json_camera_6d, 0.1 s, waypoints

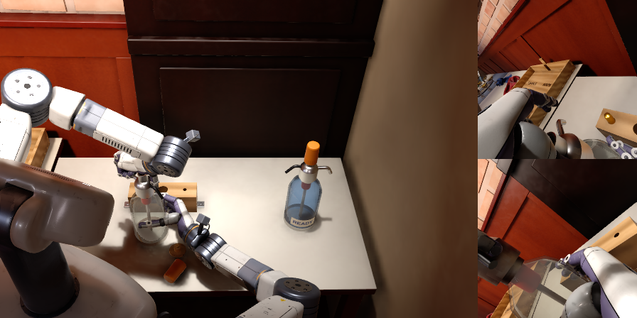R -249 136 1316, -99 -10 6, 11 -68 72, 91, tips 12 -9 123, 22 100 126, 5 94 127, -11 95 123, -28 104 102. L -260 45 1238, -21 61 77, 78 57 -24, 96, tips 25 5 125, 23 -106 124, 6 -106 125, -10 -40 66, -21 -39 60. Base. Camera 1884, 4 -73 -69
{"right": {"position": [-0.249, 0.136, 1.316], "rotation": [0.038, -0.721, -0.691, 0.112, -0.684, 0.720], "gripper": 0.091, "thumb": [0.012, -0.009, 0.123], "index": [0.022, 0.100, 0.126], "middle": [0.005, 0.094, 0.127], "ring": [-0.011, 0.095, 0.123], "little": [-0.028, 0.104, 0.102]}, "left": {"position": [-0.260, 0.045, 1.238], "rotation": [0.587, -0.552, 0.592, 0.783, 0.573, -0.242], "gripper": 0.096, "thumb": [0.025, 0.005, 0.125], "index": [0.023, -0.106, 0.124], "middle": [0.006, -0.106, 0.125], "ring": [-0.010, -0.040, 0.066], "little": [-0.021, -0.039, 0.060]}, "base": [0.000, 0.000, 0.000]}

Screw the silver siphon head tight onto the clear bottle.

{"right": {"position": [-0.248, 0.136, 1.317], "rotation": [0.032, -0.725, -0.688, 0.109, -0.682, 0.723], "gripper": 0.076, "thumb": [0.012, 0.016, 0.126], "index": [0.021, 0.091, 0.128], "middle": [0.004, 0.086, 0.127], "ring": [-0.011, 0.091, 0.123], "little": [-0.029, 0.105, 0.102]}, "left": {"position": [-0.275, 0.055, 1.227], "rotation": [0.521, -0.572, 0.634, 0.824, 0.532, -0.197], "gripper": 0.096, "thumb": [0.018, 0.017, 0.121], "index": [0.023, -0.105, 0.124], "middle": [0.006, -0.106, 0.125], "ring": [-0.010, -0.040, 0.065], "little": [-0.021, -0.039, 0.060]}, "base": [-0.001, 0.000, 0.000]}
